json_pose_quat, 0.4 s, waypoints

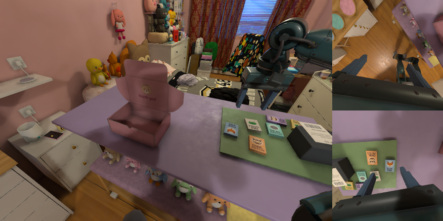R 411 -376 203, 8 -5 -100, 40 92 -1, 68. L 391 408 311, 0 0 -100, 0 -100 0, 110. Base. Head -12 36. Camera 115 -18 443, 79 -17 -59, -21 -98 0
{"right": {"position": [0.411, -0.376, 0.203], "rotation": [0.043, 0.204, 0.978, -0.014], "gripper": 0.068}, "left": {"position": [0.391, 0.408, 0.311], "rotation": [0.000, 1.000, 0.001, 0.000], "gripper": 0.110}, "base": [0.000, 0.000, 0.000], "head": [-0.209, 0.629]}

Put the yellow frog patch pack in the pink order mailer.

{"right": {"position": [0.410, -0.518, 0.164], "rotation": [0.060, 0.288, 0.955, -0.024]}, "head": [-0.208, 0.629]}
